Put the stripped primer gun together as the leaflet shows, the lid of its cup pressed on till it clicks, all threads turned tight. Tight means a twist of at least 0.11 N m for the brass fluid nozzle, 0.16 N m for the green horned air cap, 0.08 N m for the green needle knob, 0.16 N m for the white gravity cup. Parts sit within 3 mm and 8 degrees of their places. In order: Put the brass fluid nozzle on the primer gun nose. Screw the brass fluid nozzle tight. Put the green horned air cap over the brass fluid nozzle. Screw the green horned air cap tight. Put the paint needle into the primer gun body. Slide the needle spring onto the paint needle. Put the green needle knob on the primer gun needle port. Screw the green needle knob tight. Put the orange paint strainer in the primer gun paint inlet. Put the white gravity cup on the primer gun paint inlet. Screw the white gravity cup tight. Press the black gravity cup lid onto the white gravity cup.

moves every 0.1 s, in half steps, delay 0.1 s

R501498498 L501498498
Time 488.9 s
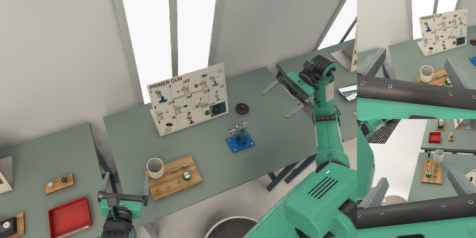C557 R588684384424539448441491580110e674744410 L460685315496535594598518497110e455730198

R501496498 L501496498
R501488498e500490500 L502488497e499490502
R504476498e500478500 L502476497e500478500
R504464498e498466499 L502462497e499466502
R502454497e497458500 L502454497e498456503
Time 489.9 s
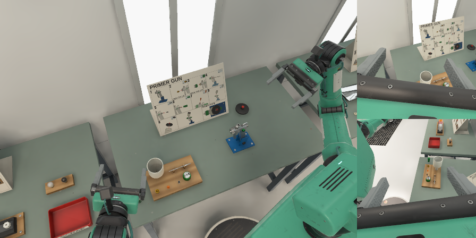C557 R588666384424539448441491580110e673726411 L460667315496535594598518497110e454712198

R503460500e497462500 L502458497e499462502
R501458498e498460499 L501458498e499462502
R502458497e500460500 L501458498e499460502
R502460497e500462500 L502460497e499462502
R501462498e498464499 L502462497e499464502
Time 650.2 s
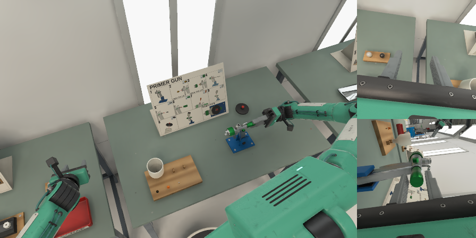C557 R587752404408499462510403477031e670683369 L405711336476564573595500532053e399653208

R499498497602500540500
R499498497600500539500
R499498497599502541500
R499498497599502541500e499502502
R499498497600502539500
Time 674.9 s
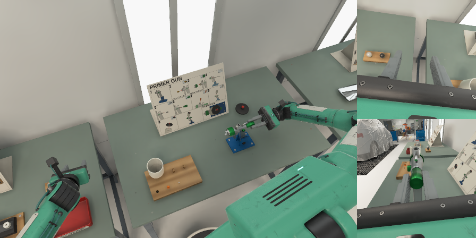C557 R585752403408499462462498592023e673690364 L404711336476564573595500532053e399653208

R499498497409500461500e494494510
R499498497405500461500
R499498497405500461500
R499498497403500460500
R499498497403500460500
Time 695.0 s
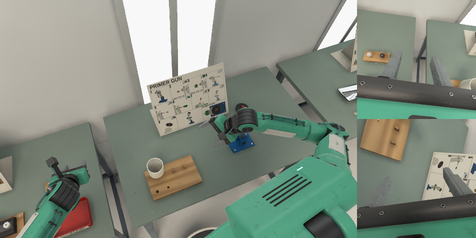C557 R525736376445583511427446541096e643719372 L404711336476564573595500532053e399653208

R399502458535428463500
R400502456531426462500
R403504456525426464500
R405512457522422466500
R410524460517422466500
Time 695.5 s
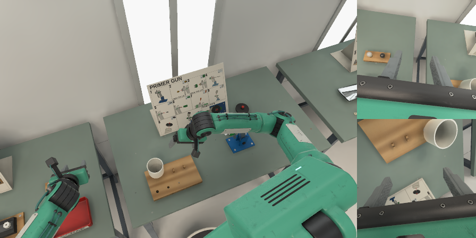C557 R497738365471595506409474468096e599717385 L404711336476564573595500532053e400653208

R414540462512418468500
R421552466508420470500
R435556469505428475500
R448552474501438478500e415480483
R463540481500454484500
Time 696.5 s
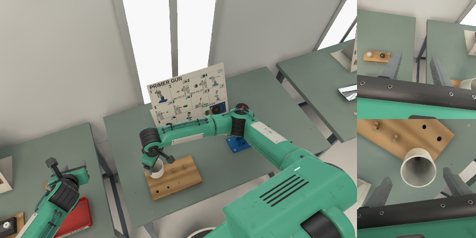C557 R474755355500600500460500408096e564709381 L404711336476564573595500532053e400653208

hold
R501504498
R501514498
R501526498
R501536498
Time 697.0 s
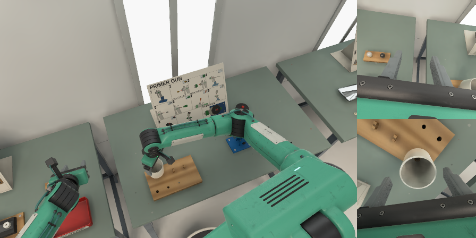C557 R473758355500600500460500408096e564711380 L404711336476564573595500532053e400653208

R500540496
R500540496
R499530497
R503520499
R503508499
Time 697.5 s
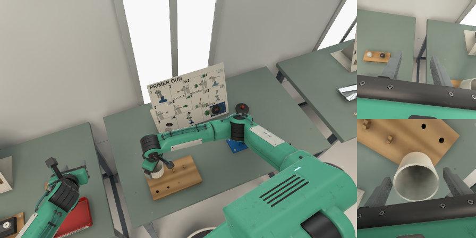C557 R473767354500600500460500408096e564715378 L404711336476564573595500532053e400653208

hold
hold
R503498499500500500460
R503498499500500500460
R503498499500500500460
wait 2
R503498499500500500460
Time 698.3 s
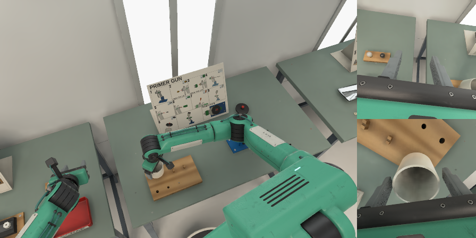C557 R473767354500600500460500408073e564715378 L404711336476564573595500532053e400653208

R503498499500500500490
R503498499500500500490
R503498499500500500490
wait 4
R504498500
hold
hold
hold
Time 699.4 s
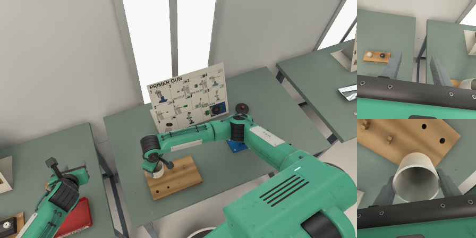C557 R473767354500600500460500408073e564715378 L404711336476564573595500532053e400653208

R505492499
R505484499
R504474500
R504464500500498500500
R512456503499494502500
R522450506499488502500
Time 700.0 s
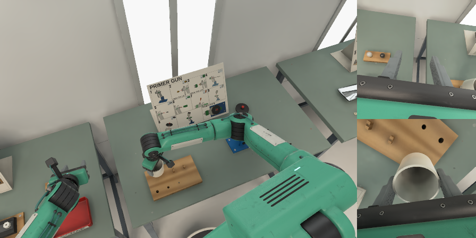C557 R473762354500600500461500408073e565712380 L404711336476564573595500532053e400653208

R543448513500476504500e536472530
R565450524500464504500e560468539
R590452531499450506500e591468543
R606452536499440509500e610468541
R614454538501434510500e624464537
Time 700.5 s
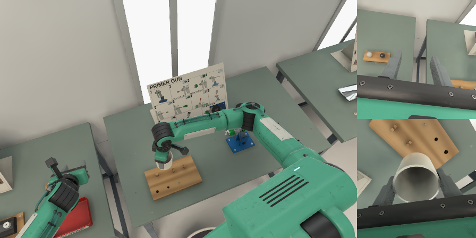C557 R489749360495600499492498400073e585704390 L404711336476564573595500531053e399653208

R614454538501432510500
R613454540501432510500
R613454540504434509500
R614454538506434510500
R614454538506432513500
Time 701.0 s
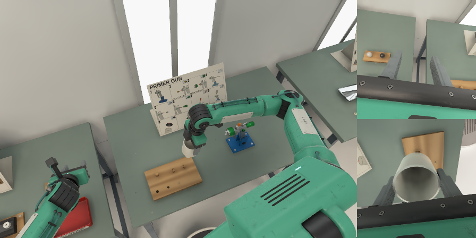C557 R518737371487599495551503414073e620694393 L404711336476564573595500532053e400653207

R615454541506432513500
R614454538507434511500
R614454538509434512500
R611454539511434513500
R611454539513434514500
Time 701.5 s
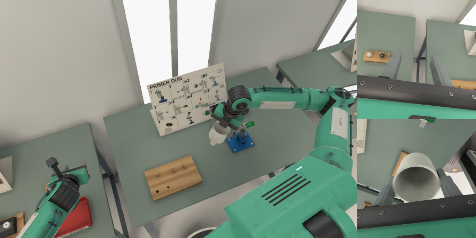C557 R549725382479597491590516460073e657680381 L404711336476564573595500531053e400653208

R611454536513434514500
R606458536513436514500
R597466533514438515500
R576478525515442513500
R555488518512450511500
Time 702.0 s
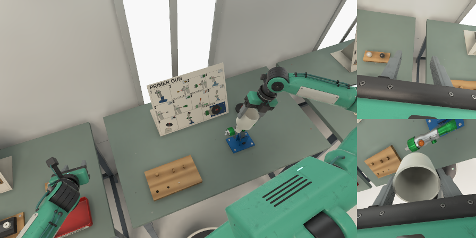C557 R577714392471595489593531518073e680666360 L405711336476564573595500532053e399653208

R529500510509464508500
R511506504506478506500
R503504499503490502500
R502500497502496501500
R500498496
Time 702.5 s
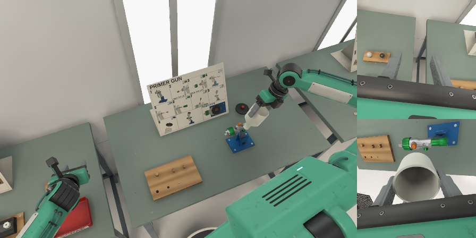C557 R582715394468594487584534542073e682664357 L404711336476564573595500532053e399653208

hold
hold
hold
R499498497
R498498496
hold
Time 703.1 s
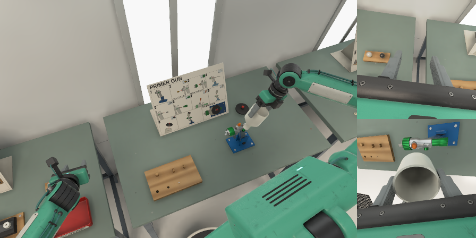C557 R582715394468594487584534542073e682664357 L404711336476564573595500532053e399653208

hold
hold
R500498504
R497500510
R490500517
R487502523
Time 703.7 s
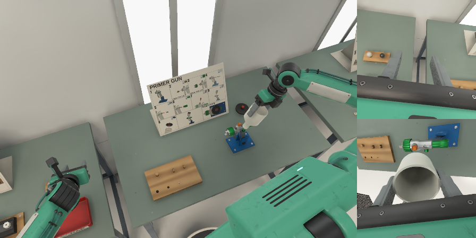C557 R580715396468594487584534542073e681665359 L404711336476564573595500532053e399653208

R486502524
R488504521
R492504514501500503500
R494502506
R497500501
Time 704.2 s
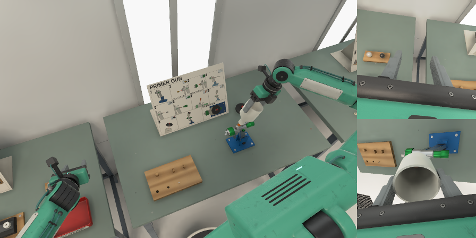C557 R577717402467594487584535542073e678668363 L404711336476564573595500532053e399653208

hold
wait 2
R501502498
R499504497
R498506496
R498508496501500498500
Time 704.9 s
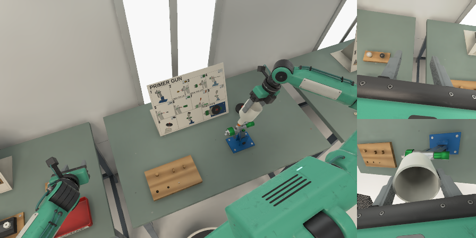C557 R577717402467594487584535542073e677668363 L404711336476564573595500532053e399653208

R498510496
R498508496
R498508496
R499508495
R499510495
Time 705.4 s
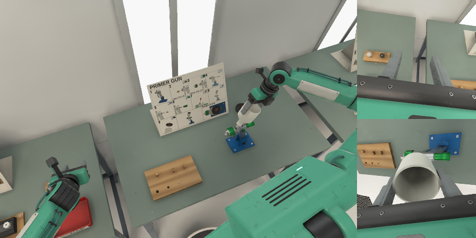C557 R576720401468594487584534542073e677669364 L404711336476564573595500532053e399653208

R498510496
R495508497
R498508496
R501498498
hold
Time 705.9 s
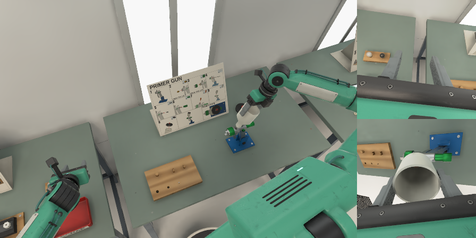C557 R575722401468594488584534542073e676669364 L405711336476564573595500532053e399653208

hold
hold
hold
hold
R501500498492520498500
R501502498481554493500
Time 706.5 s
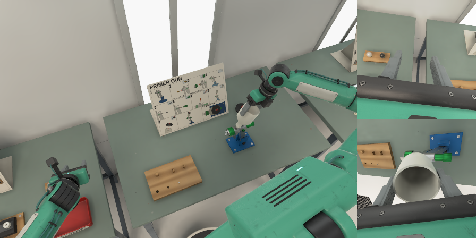C557 R575722401468594487586534537073e677669364 L404711336476564573595500532053e399653208

R499504497471580490500
R499504497469590489500
R499504497469590489500
R499504497469590489500
R499502497469592489500
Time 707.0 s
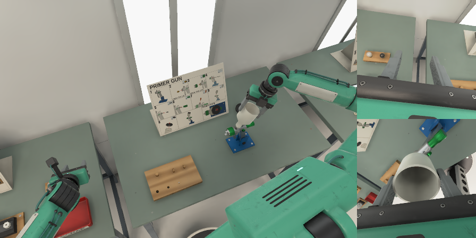C557 R575722401468594487587523457073e676670365 L404711336476564573595500532053e399653208

R499502497469592489500
R499502497469592489500
R499502497469592489500
R499502497469590489500
R498504499469590489500
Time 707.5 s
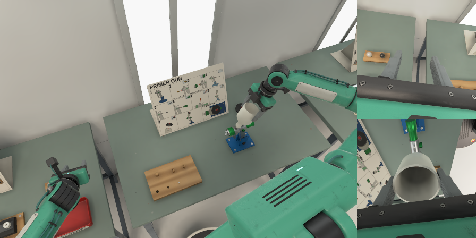C557 R575722401469594487526495403073e676670365 L404711336476564573595500532053e399653208

R498504499469590489500
R499504497469592489500
R499502497469592489500
R499504497470592487500
R499504497470592487500
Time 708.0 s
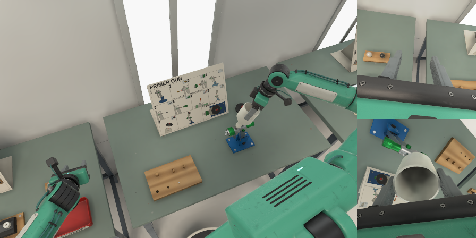C557 R575722401468594487445470422073e676670365 L404711336476564573595500532053e399653208

R499504497470590487500
R499504497470590487500
R499504497470590487500
R499504497470592487500
R499504497469592489500
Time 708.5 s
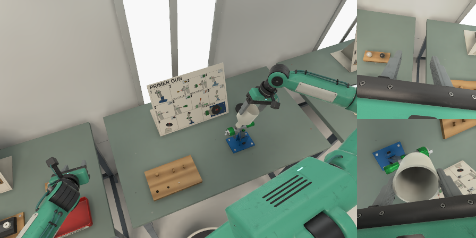C557 R575722401468594487406467497073e676670365 L404711336476564573595500532053e399653208

R499504497468590488500
R499504497469590489500
R499504497474580489500
R499502497479560492500
R499504497487540495500
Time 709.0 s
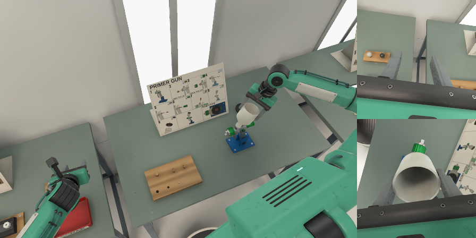C557 R575722401468594487428485567073e676670365 L404711336476564573595500532053e399653208

R499504497489532496500
R499504497490530497500
R499502497490530497500
R499504497490532497500
R499504497484548495500
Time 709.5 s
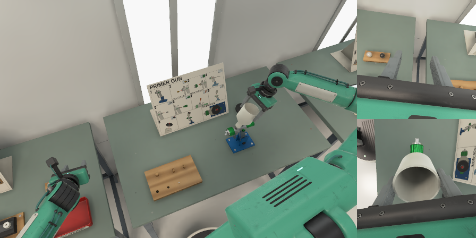C557 R575722401468594487449495586073e676670365 L404711336476564573595500532053e399653208

R499504497475572490500
R499502497477568491500
R499502497489536496500
hold
hold
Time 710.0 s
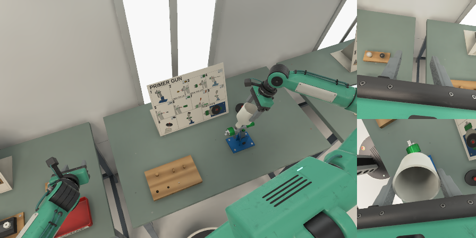C557 R575723401468594487487509599073e676671365 L404711336476564573595500532053e399653208

R503494499
R503492499
hold
hold
hold
R502498497
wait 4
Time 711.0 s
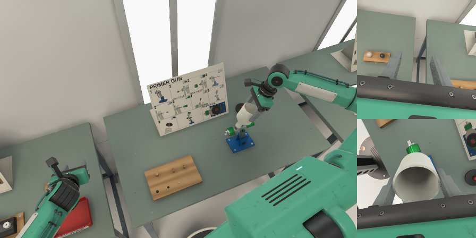C557 R575723401468594487487509599073e676670364 L404711336476564573595500532053e400653208

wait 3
R501498498500500500510
R501498498500500500509
hold
R501496498510474503500
R503494499525434510500
R503494499531406514500
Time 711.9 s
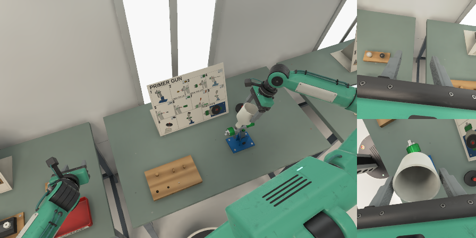C557 R575722401468594487474504596082e677670364 L404711336476564573595500532053e399653208

R501498498534398513500
R499500497536396514500
R499498497536396514500
R502498497534396513500
R502500497534396513500
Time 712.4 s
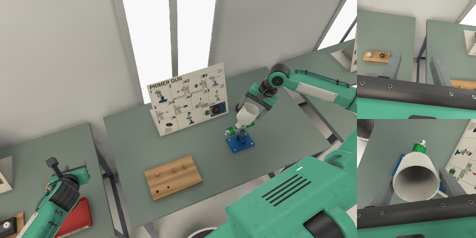C557 R575722401468594487409473533082e676671364 L404711336476564573595500532053e399653208

R501500498536396514500
R499498497535396516500
R499498497536396514500
R501500498534398513500
R502500497534398513500
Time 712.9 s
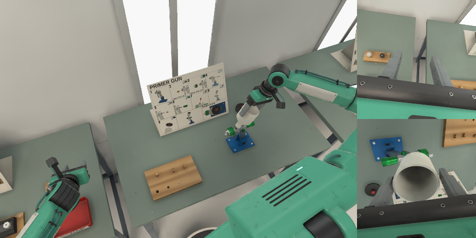C557 R575722401468594487429467437082e676671364 L404711336476564573595500532053e399653208

R502500497536398514500
R499498497536396514500
R499498497534398513500
R501500498536396514500
R501500498536396514500e498496503
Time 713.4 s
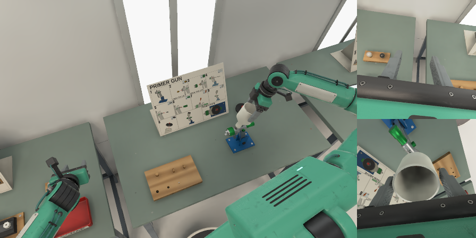C557 R575722401468594487516492402082e676672364 L404711336476564573595500532053e399653208

R502498497536398514500
R502498497536398514500
R500500496534396513500
R499500497534396513500
R501500498526422511500
